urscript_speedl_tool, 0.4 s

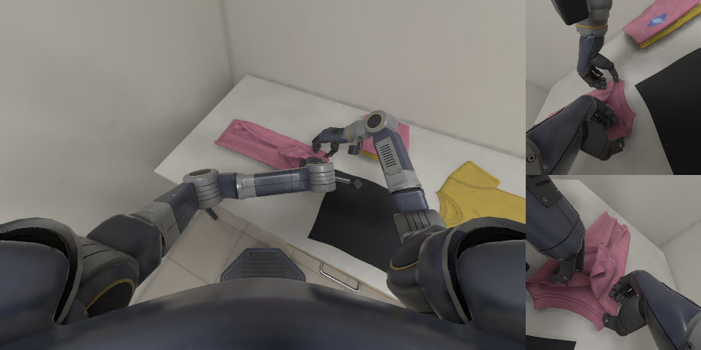R 242 579 437, 0 100 0, -83 0 56, 30, tips 15 24 124, 21 69 125, 4 69 125, -12 69 121, -28 71 109. L 180 580 314, 0 100 0, -24 0 -97, 29, tips 15 -24 124, 21 -69 125, 4 -69 125, -12 -69 121, -28 -71 109. Base. Head 0 60. Camera 1410, 0 87 50, 100 0 0

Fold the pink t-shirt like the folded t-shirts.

speedl(in_tool([-0.001, -0.001, 0.024, 0.00, 0.00, 0.00]), a=5) # right
rq_move(176) # right
set_thumb([0.000, 0.000, 0.000]) # right
set_index([0.000, 0.000, 0.000]) # right
set_middle([0.000, 0.000, 0.000]) # right
set_ring([0.001, -0.004, -0.001]) # right
set_little([0.000, -0.004, 0.000]) # right
speedl(in_tool([-0.001, 0.000, 0.023, 0.00, 0.00, 0.00]), a=5) # left
rq_move(176) # left
set_thumb([0.000, 0.000, 0.000]) # left
set_index([0.000, 0.000, 0.000]) # left
set_middle([0.000, 0.000, 0.000]) # left
set_ring([0.000, 0.000, 0.000]) # left
set_little([0.000, 0.000, 0.000]) # left
set_base([0.000, 0.000, 0.000])
set_head([0.00, 0.00])
